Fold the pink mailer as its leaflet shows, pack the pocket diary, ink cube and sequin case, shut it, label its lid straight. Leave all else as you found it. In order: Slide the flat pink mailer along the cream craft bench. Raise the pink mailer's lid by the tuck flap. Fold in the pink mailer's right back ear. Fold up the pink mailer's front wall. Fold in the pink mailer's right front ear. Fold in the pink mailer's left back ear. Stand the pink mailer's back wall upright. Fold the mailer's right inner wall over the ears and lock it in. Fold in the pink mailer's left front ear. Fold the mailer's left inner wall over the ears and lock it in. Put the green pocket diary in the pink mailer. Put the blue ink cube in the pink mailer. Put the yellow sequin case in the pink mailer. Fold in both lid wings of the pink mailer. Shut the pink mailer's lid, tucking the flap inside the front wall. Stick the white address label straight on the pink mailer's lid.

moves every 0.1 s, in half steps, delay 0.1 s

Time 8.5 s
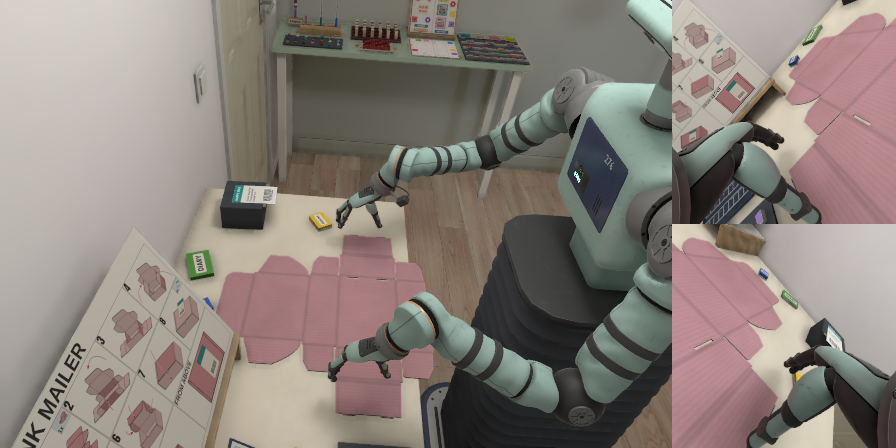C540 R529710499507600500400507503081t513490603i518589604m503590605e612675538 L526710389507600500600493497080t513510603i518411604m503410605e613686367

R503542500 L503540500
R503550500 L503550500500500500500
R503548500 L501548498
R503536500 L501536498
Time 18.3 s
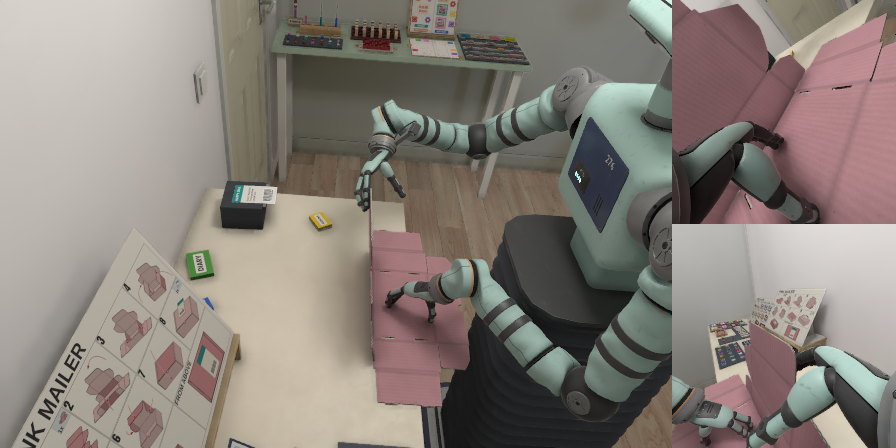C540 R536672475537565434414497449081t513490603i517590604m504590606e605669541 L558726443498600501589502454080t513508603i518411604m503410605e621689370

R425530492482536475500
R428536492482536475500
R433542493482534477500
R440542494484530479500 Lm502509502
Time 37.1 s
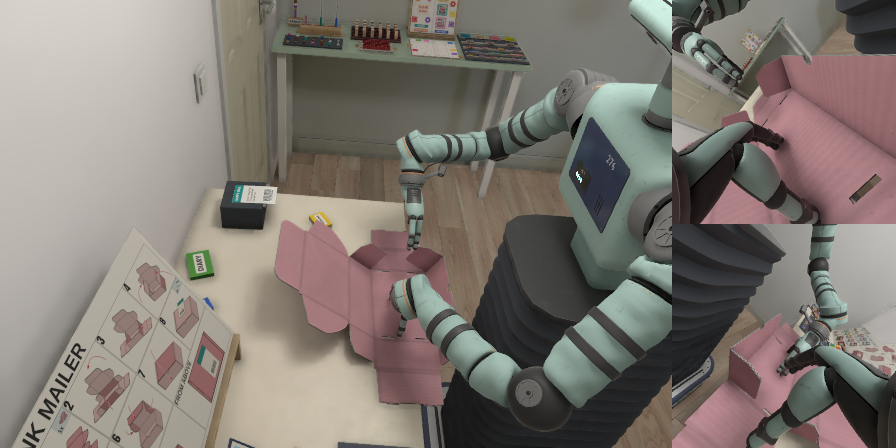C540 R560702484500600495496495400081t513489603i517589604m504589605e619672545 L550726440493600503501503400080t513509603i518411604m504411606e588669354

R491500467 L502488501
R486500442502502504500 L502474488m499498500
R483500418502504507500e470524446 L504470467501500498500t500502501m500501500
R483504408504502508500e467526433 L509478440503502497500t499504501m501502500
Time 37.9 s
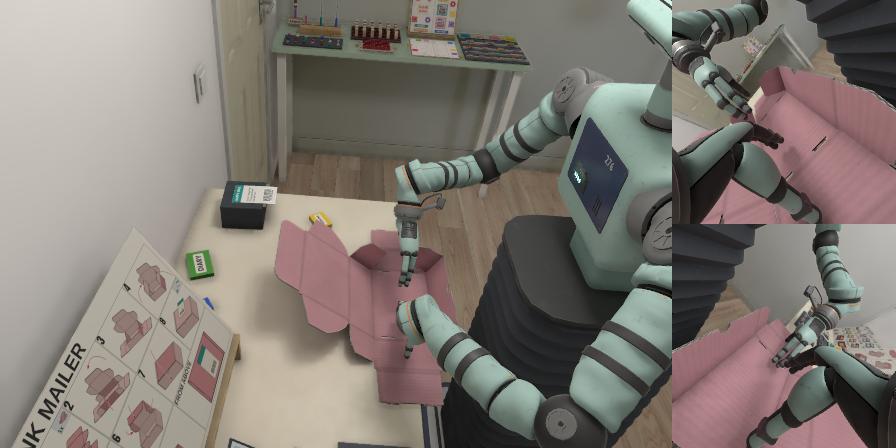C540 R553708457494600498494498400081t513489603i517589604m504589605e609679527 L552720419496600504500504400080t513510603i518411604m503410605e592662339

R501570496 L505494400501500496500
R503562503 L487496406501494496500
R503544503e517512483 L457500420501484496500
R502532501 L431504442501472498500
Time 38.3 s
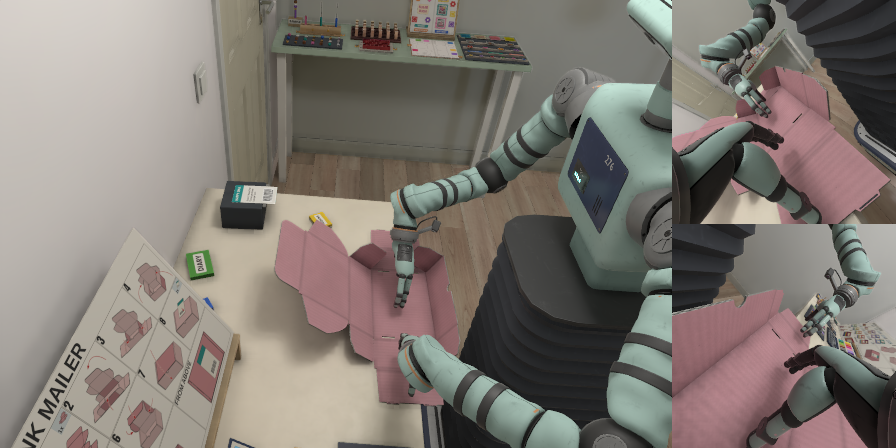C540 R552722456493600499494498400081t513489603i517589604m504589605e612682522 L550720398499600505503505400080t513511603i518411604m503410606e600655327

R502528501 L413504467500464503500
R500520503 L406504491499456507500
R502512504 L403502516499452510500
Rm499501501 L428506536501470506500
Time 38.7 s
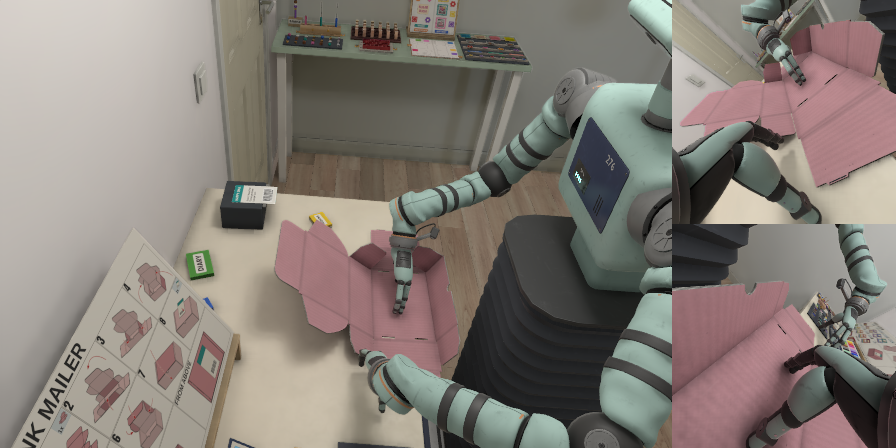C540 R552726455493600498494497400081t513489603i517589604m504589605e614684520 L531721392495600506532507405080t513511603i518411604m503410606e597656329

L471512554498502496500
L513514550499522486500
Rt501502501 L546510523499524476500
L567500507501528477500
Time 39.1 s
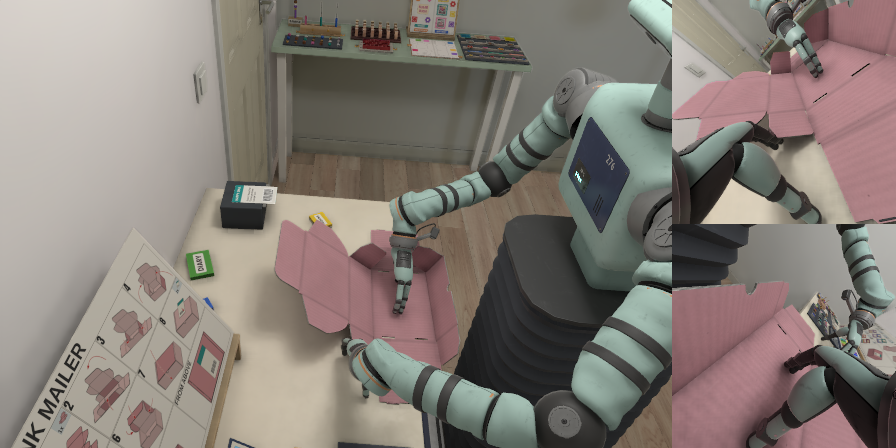C540 R552726455493600498494497400081t513488603i517589604m504589605e614684520 L529724400505600506529504404080t513511603i515411604m503410606e589658338

L573488503502538488500
L561476517502540501500i502500500
L547470537501532514500
L529474556500520521500
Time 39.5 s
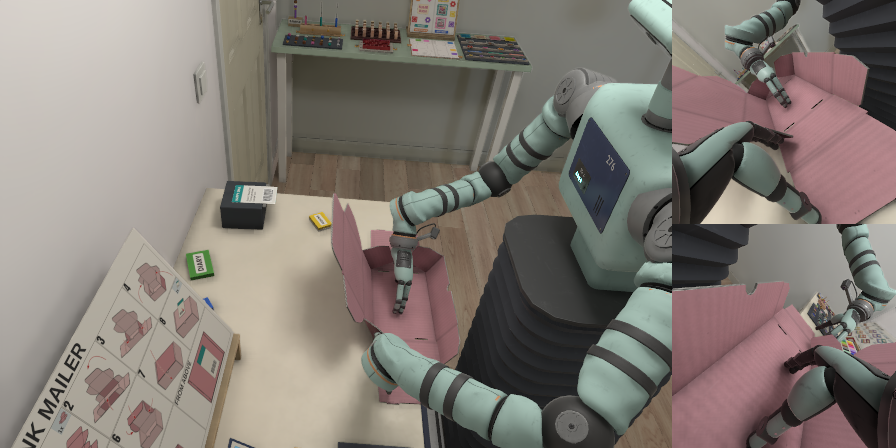C540 R552726456492600498494497400081t512489603i517589604m504589605e614684520 L541720403508600505505504400080t513511603i518411604m503410606e591657336

L514480567502510523500
Rt501502501m499502502 L499490570500502521500m501499499
L487504562500500518500
L482514550501500514500i499500500
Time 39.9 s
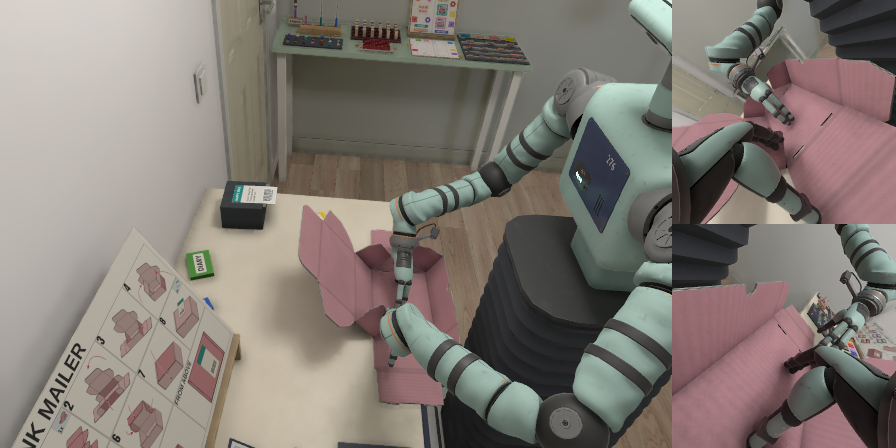C540 R552726456492600497494497400081t513489603i517589604m504589605e614684520 L543718417492600505498505400080t513511603i518410604m503412606e590659338

Rt501502501 L482520537501500508500
Rm498501500 L485516521m500497499
hold
L498500496
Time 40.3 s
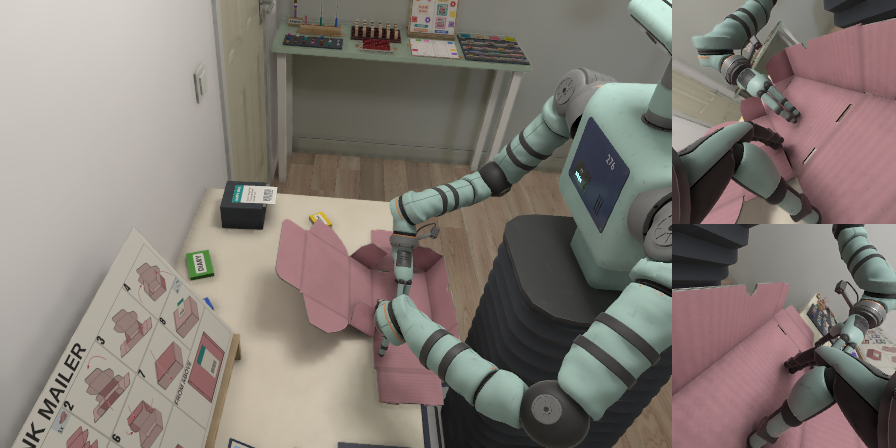C540 R552726456492600497494497400081t513490603i517589604m504590606e614684520 L539722424487599505498505400080t513511603i517410604m504410605e588663345

hold
L499498494m499500501
L499498494
L499498494m499501501
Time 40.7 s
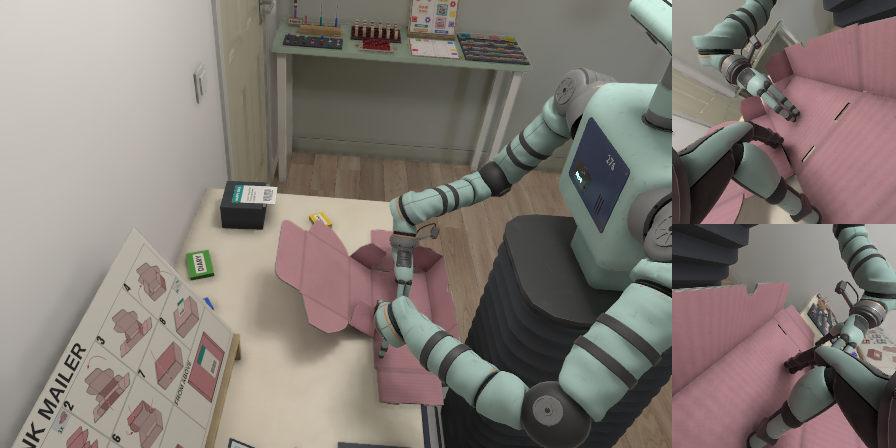C540 R553726456492600497494497400081t512489603i517589604m503590605e614684520 L539722422487599505498505400080t513511603i517410604m504408605e588663344

hold
L505492488500500497500m500502500
Rt502502501 L516480472501500493500
L520478454500500487500
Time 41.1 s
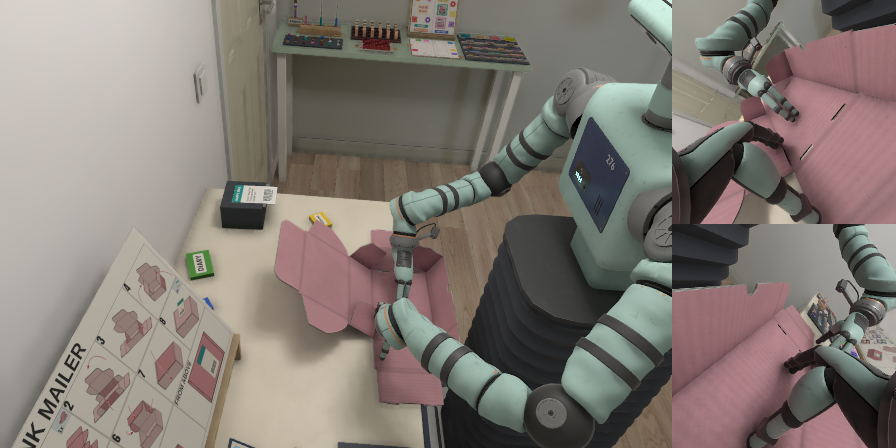C540 R552726456492600497494497400081t512489603i517589604m503590605e614684520 L540720420488599506498505400080t513511603i517410604m503410605e589662343

L519486437500500479500m500501501
L520492436500490479500
L528494453500470487500
Rm499502500 L539492472499456494500m500500499
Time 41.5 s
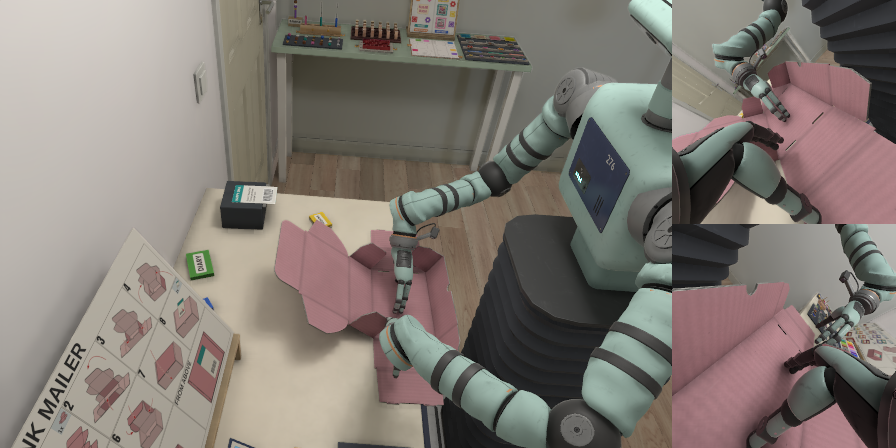C540 R552726456492600497494497400081t513489603i517589604m504589605e614684520 L545718408500600505505505400080t513511603i517410604m503411606e592657334

L546488486500448500500e562500458
L534486497506448499500
L512490505516452493500m500499500
L491494508524454486500
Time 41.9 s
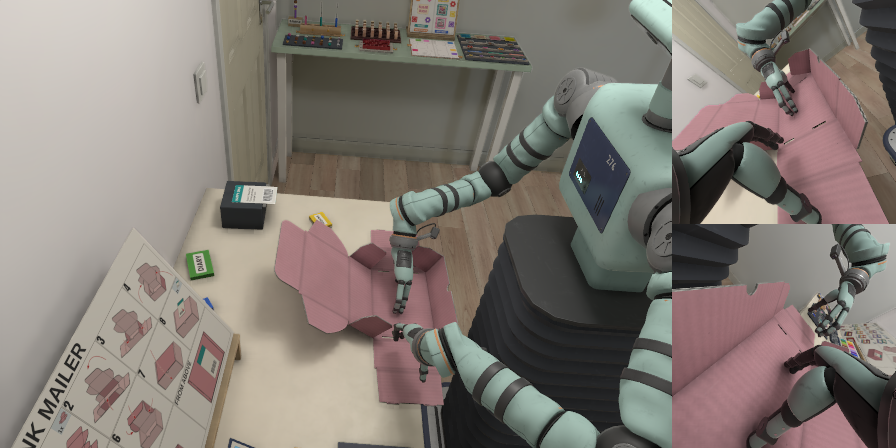C540 R553726456492600498494497400081t512489603i517589604m503590605e614684520 L553716405500600509542508409080t513511603i517410604m503411605e604657325

L480496509530456486500
L474498509533458486500
L474498509531460484500
Rt502503501 L475498508531460484500
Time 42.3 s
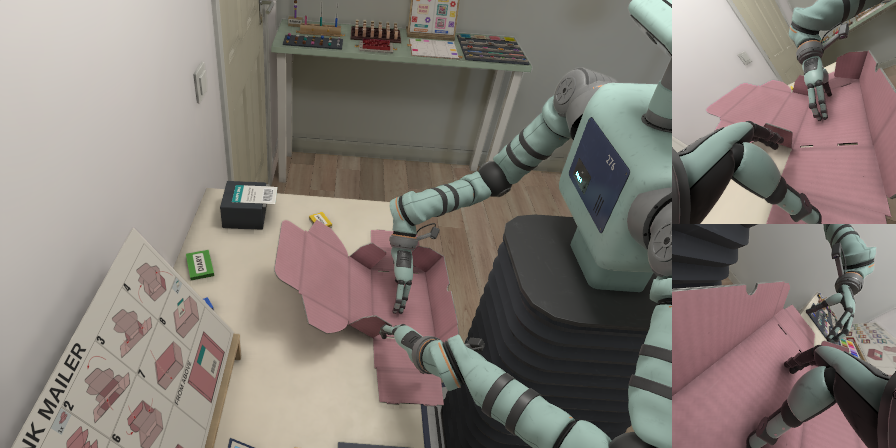C540 R552726456492600498494497400081t513489603i517589604m504590605e614684520 L549715408505595532570520431080t513511603i517410604m503410605e611662326

L475498508533460486500
L477498509534458484500
L477500509533458483500
L478500510531460484500
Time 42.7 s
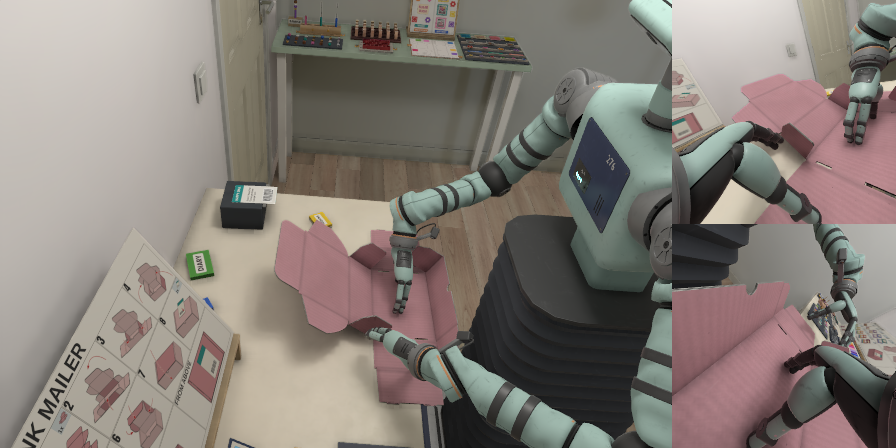C540 R552726456492600498494497400081t513489603i517589604m504590605e614684520 L543714410502583556590523462080t513511603i517410604m503410605e617669330

L477498512533460486500
L478498510529462487500
L482498509522468490500
Rm499502501 L489500507516478493500
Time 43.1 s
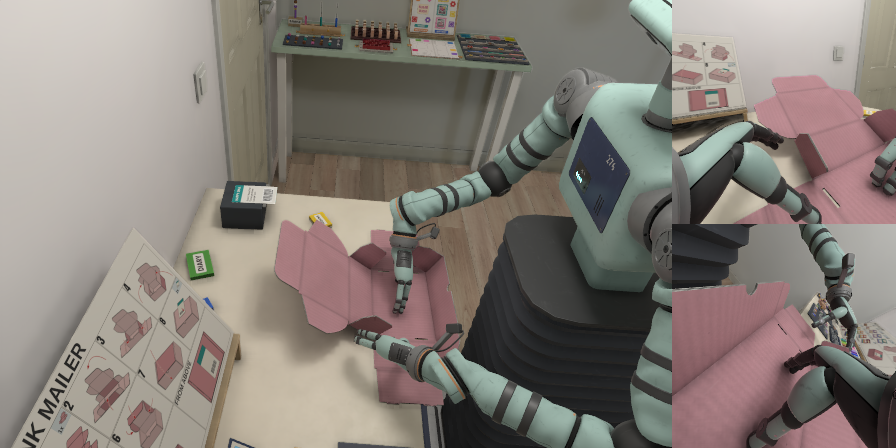C540 R552726456492600498494497400081t513489603i517589604m503590605e614684520 L538714413492569572598517494080t513511603i517410604m503410605e625679340

hold
Rt503503501
Rm499501501
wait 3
L497500500
hold
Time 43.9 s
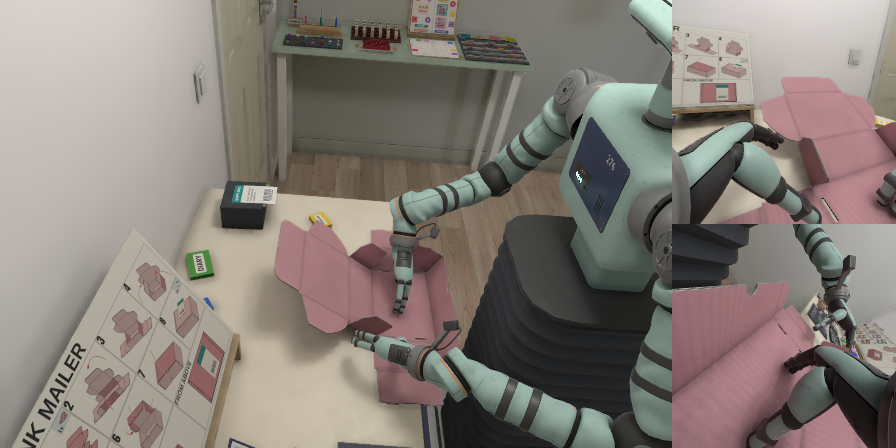C540 R552726456492600497494497400081t513489603i517589604m504590605e614684520 L537714413489565575599515502080t513511603i517410604m503410605e629682345

hold
hold
L493506505500514497500t500499500i500504501m500501500
L489514509498528496500t500490503i500510503m500504501e422456450
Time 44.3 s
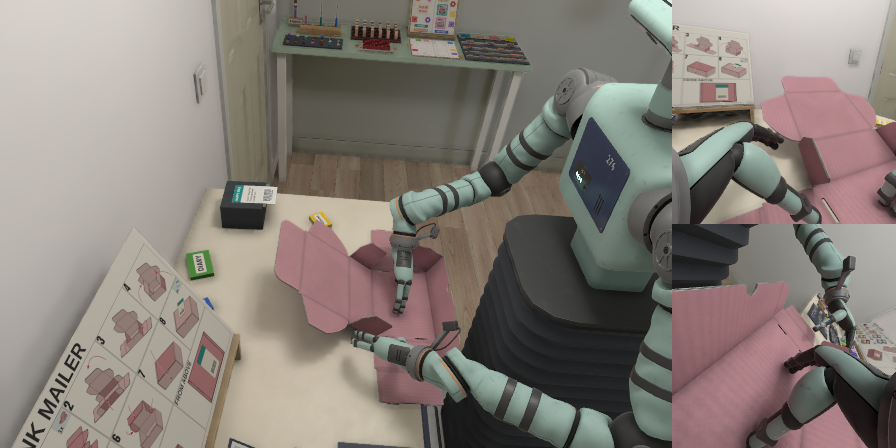C540 R552726456492600497494497400081t513489603i517589604m503590605e614684520 L537715414490565575599515500080t513511603i517411604m503410605e628682345

Rm499501500 L483522504496540492500t500498501i500504501m500503500e398442454
L479528503496544492500t500498501m500504500
L478524510498540493500
L484520523499534494500
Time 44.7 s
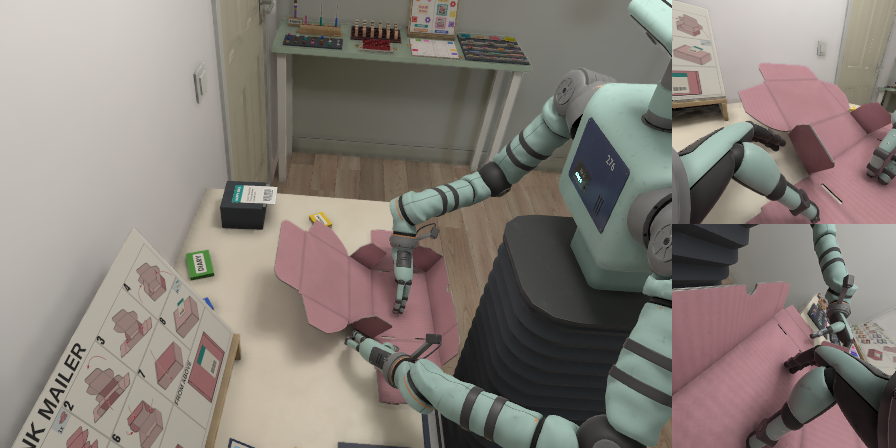C540 R552726456492600498494497400081t513489603i517589604m504590605e614684520 L534720415515567573595510471079t513507604i517416606m503414605e610673338

L492518535498520496500i500499500
L501514540
Rt503504501 L518508528499496502500
L534500518502490504500
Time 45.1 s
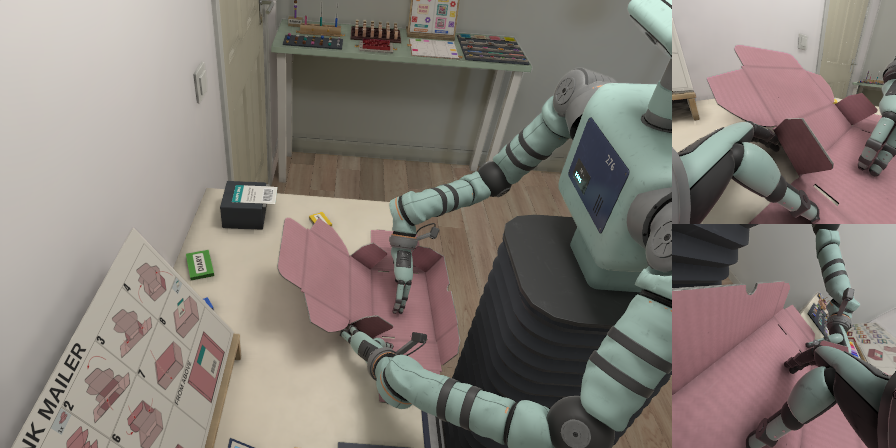C540 R552726456492600498494497400081t513489603i517589604m504590605e614684520 L534724422525566571591508460079t513507604i517414605m503415605e602674346

Rt502505501 L545494512503488505500i501501500
L546492510503486505500e537500474
Rt502506502m498501501 L538496511501478506500i502502501e538500477
L531496518502470504500i502503501e566528508
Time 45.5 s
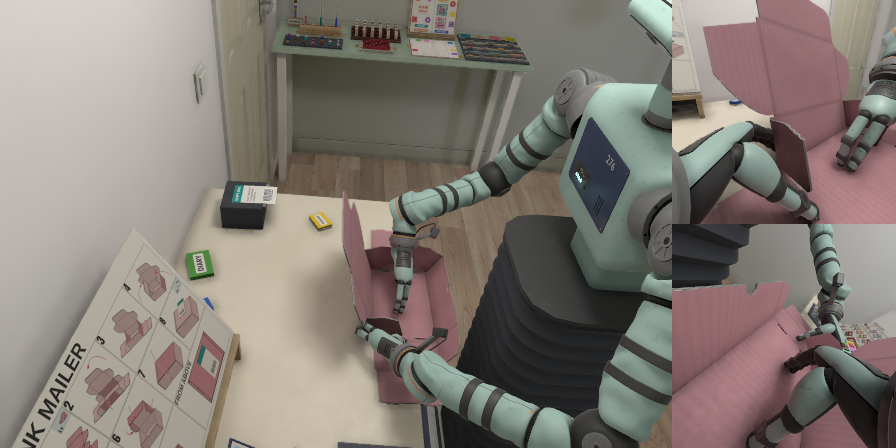C540 R552726456492600498494498400081t513489603i517589604m504590605e614684520 L542724424515566573595512470080t513507604i517413604m503415605e610675342

Rt502507502 L520494522505462504500
L510498519502460504500i501505502
L504506511499470504500i501504501
Rt503508502 L501514508499482507500
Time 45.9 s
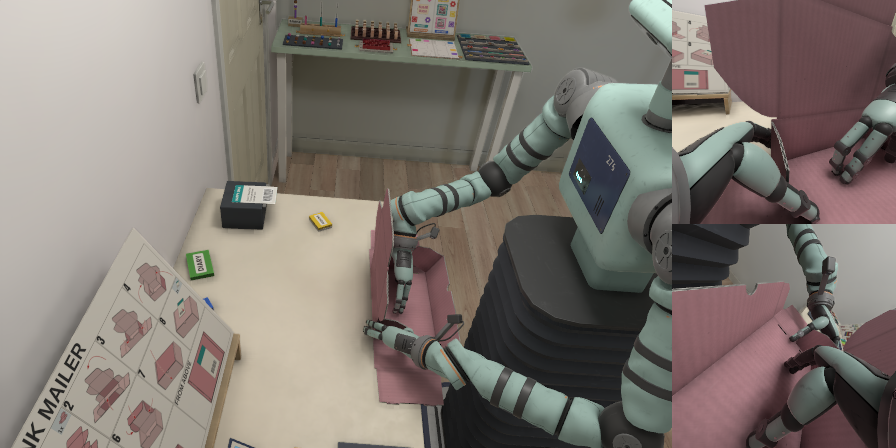C540 R552726456492600498494497400081t513489603i517589604m503590605e614684520 L544723427493565576599515497080t513507604i518412605m503415605e628685352

Rt503507501 L499522507499492507500i501506502
Rt503506501 L500528503499498507500
Rt503505501 L502524504t493498500i500505501
Rt503504500 L503520505497500503500t490498501i499507502
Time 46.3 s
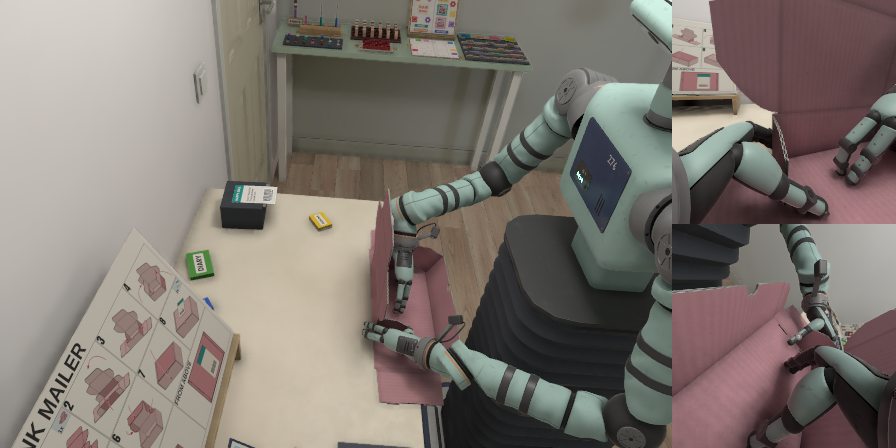C540 R553726456492600498494498400081t512490603i517589604m503590605e614684520 L544726427486564576598519502080t524508604i519412605m503415605e632687357

Lt487498501i498507502
L502514504t485498501
Lt482498500i498508502
Lt482497501i499506502m500501500
